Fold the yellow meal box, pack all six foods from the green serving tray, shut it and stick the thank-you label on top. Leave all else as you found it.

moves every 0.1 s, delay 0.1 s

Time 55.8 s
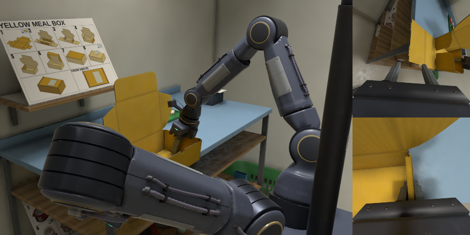C518 R498631551470593520559501581014e563522508 L464629458488561578544433560056e472548349

L508460525496504497500
L506466528495505497500
L504473528495505498500e520472536
L503476530494505498500e511483531
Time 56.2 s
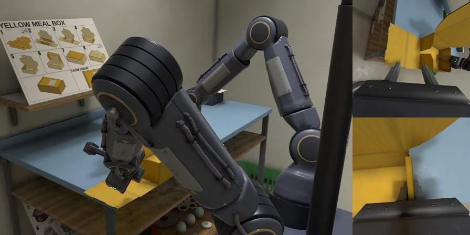C518 R498631551470593520559501581014e563522508 L467613469495566575545435561056e486526365

L503481532492506498500e502491531
L504486533491506498500e496496533
L506489535490506497500
L508492536489505497500
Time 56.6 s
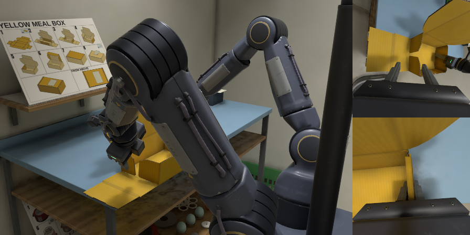C518 R498631551470593520559501581014e563522508 L468605483504576565549441565056e488521379

L511497533489504499500
L514502530489504501500
L514510525488503503500
L512518521486502506500
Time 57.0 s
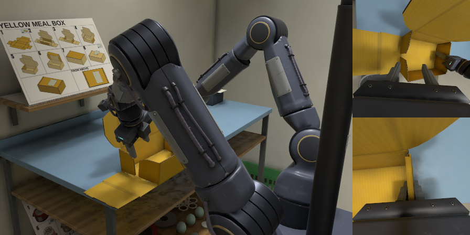C518 R498631551470593521559501581014e563522508 L473605497508586551553453571056e485522396

L506522516487500509500
L500525512489499512500
L494524509491499515500
L490523509492499516500
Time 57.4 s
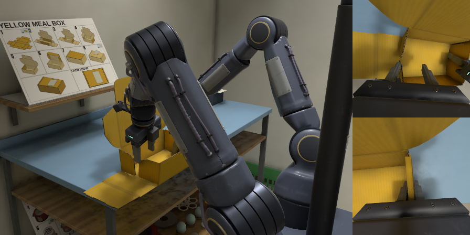C518 R498631551470593521559501581013e563522508 L474616504494594533558476578056e489523414

L488521510493499517500
L487521510493499517500
L489521508496499511500
L493523505
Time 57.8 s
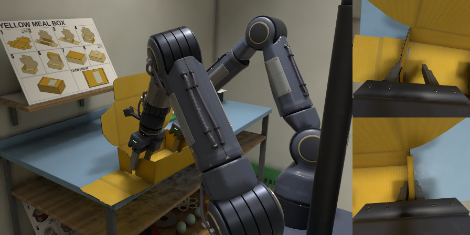C518 R499631552472593522562500578014e562522507 L469625508472593523560499580056e497526430

L496521503
L498517502
L499512500
L499513500
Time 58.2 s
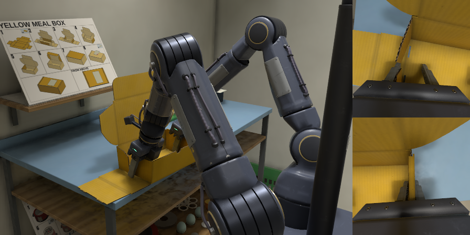C518 R499631552473593523562499578015e561522507 L468632509470593522559500580056e498529436

L499510500
L499506499
L499505499
hold
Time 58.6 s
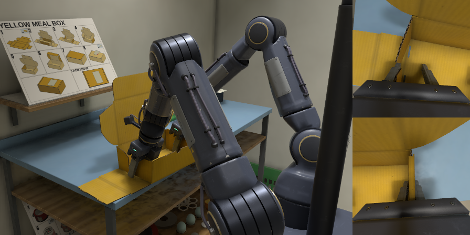C518 R499631552473593523562499578014e562522507 L468632509471593522559500580056e498529436

L499504500
hold
R499507497501497503515
R499503500501501503503
R498498504501505503500
R494497509501504503500
R490500512501502502500
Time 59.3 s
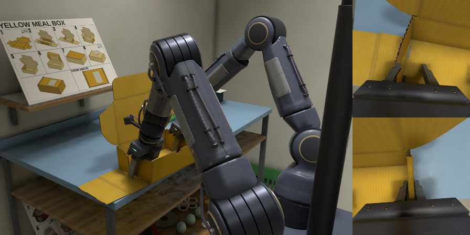C518 R499630552473593523565500576023e561522506 L468632509470593522559500580056e498529435

R493501509
hold
hold
hold
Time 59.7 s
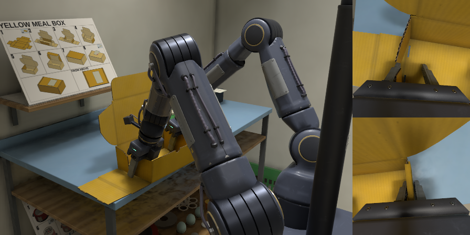C518 R496630555472593524567501574018e559523507 L468632509470593521559500581056e498529436

hold
hold
R501501501501500500482
hold
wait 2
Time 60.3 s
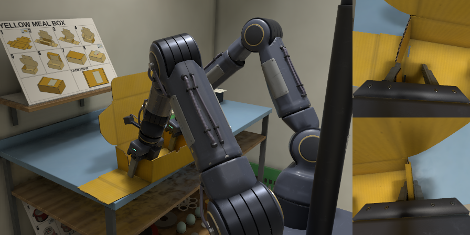C518 R496630555472593524566500575009e559523507 L468632509470593521559501581056e498529436

R501501501
L500505498
L501498497501502500500
L502484495501505500500
L501471493502506500500
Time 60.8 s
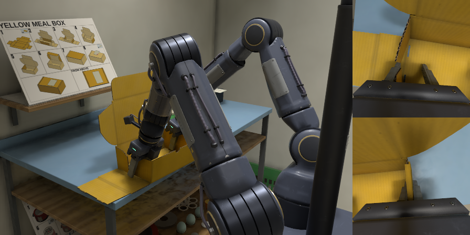C518 R496630555472593524566500575009e560523507 L468631509471593521560501580056e498529435

L501464491501506500500
R501501499 L499465490499504499500
R502501496501498500500 L496464488498502498500
R503501494501496500500 L495472481500500496500
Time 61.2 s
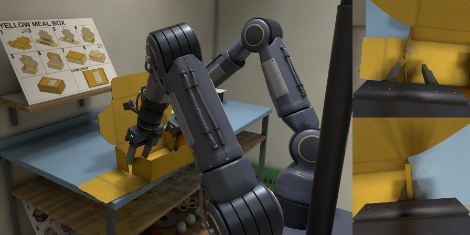C518 R496630556472593525567500575008e559523507 L468618506473593524566500575056e497523425

R504501492501495501500 L498490470504499492500
R504501492500496501500 L500503463507499489500
R504502491500496500500 L500506460508499488500
R504502493500496500500 L501506459508499487500
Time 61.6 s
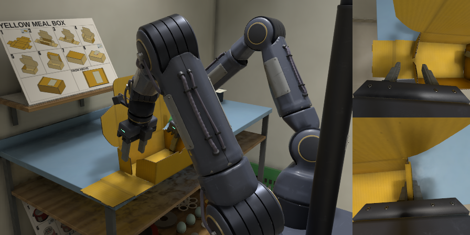C518 R497630553470593523562500578008e562522507 L466611494483594529566489575056e494520410

R503501495 L501506460507499488500
R503503497 L501506460507499488500
R502505498 L501506460508499487500
R502507499 L501506460508498487500
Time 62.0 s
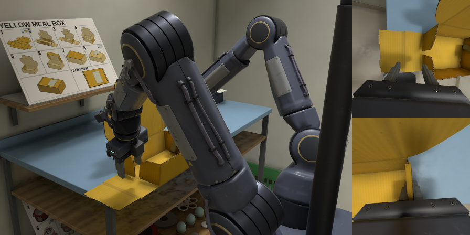C518 R497630551470593522559500581008e563522507 L466614476500592540560469573056e491519391

R502509499 L500507459507498488500
R502510499 L500505468506499490500
L501502485
L501500497
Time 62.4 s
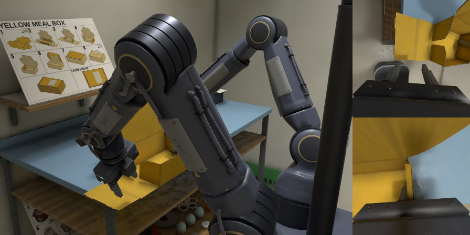C518 R497630551470593522559500581008e563522507 L466617460514585550551450570056e491520378

hold
hold
hold
L502512496507496503500
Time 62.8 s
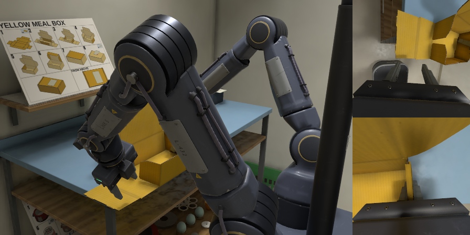C518 R497630551470593522559500581008e563522507 L466617459515585550551450570056e491520377

L504525492513492505500
L505529490515490506500
L504525491512491506500
L503522491509493505500
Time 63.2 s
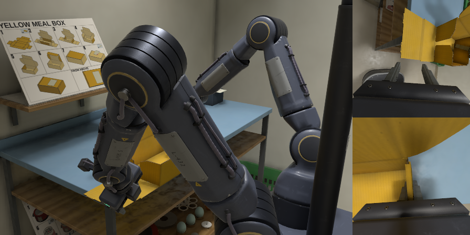C518 R497630551470593522559500581008e563522507 L468627456503575566547441566056e488523371

L504519492508494504500
L503518492508494504500
L501516493509494504500
L493518499508494504500
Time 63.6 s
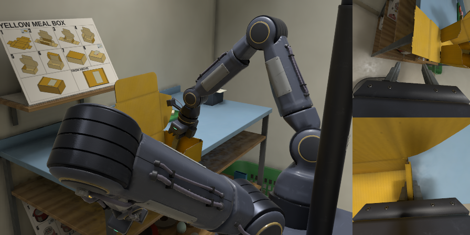C518 R497630551470593522559500581008e563522507 L469636452492566574545436562056e475543351

L483524508505496503500
L481520512503498501500
L483506511
L490486508
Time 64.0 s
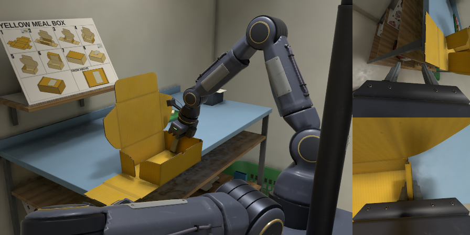C518 R497630551470593522559500581008e563522507 L462644455486560579543432559056e466570341

L496468506
R502510499500499501500 L502458508499500500500
L506455512499501499500
L508459518498503498500
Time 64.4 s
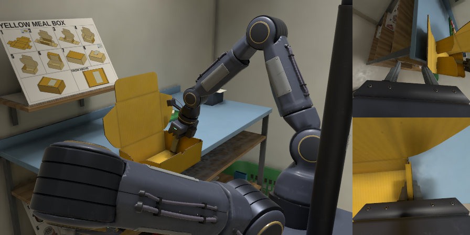C518 R497630551470593522560501580008e563522507 L461630458487561578543433560056e470553347

L508463523497504498500
L506466526496504497500e535450547
L504472525496504497500e527466539
R501510498501497500500 L502478524495504498500e517480531
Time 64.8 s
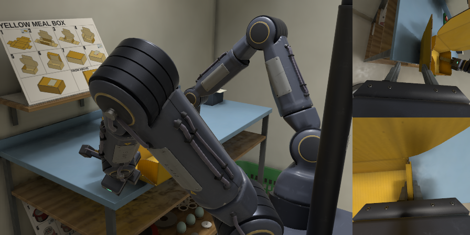C518 R497630551470593522561501579009e563522507 L464614468493565575545434561055e485527366

L501481528493504498500e508488529
R502510498 L502484534491505497500e500494532
L502487538490505496500e495497537
L504490539489505496500e493500541
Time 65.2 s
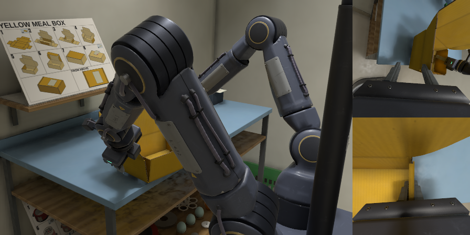C518 R497630551470593523562500579011e562522507 L465606480501573568548440564055e490520379

L507494538489505497500e493502542
L510501533489505498500
L513505529489504501500
L514512526488502503500
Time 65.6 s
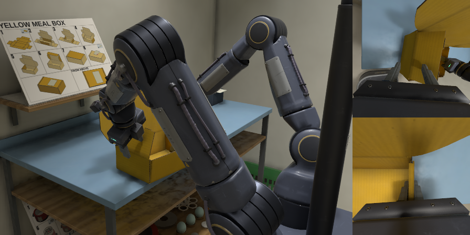C518 R497630551469593522560501580010e562522507 L468604496508584554551450570055e488520396

L511518521487501506500
L505524516487500509500
L499527512488499512500
L495527508490498515500
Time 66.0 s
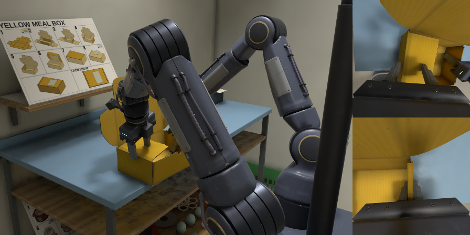C518 R497630551470593523560499580009e562522507 L471613504500593537556470577056e490522413

L493526507491498517500
L492526506491498519500
L492525506493499517500
L494524504496500510500
